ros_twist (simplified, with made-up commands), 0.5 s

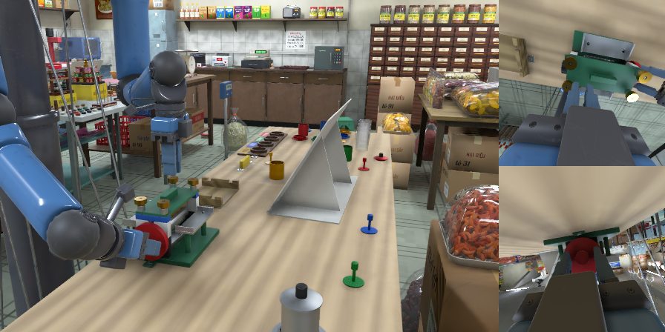R 374 -81 872, -22 83 -50, -97 -26 0, 44. L 318 77 986, -1 1 -100, 27 -96 -1, 14. Base. Camera 972 -647 1273, -51 82 -28, 85 53 1

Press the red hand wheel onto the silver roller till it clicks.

right_twist: {linear: {x: 0.027, y: -0.101, z: 0.053}, angular: {x: -0.13, y: -0.04, z: -0.01}}
right_gripper: {position: 0.084}
left_twist: {linear: {x: 0.002, y: -0.001, z: 0.073}, angular: {x: -0.11, y: -0.18, z: 0.00}}
left_gripper: {position: 0.054}
cmd_vel: {linear: {x: 0.000, y: 0.000}, angular: {z: 0.000}}
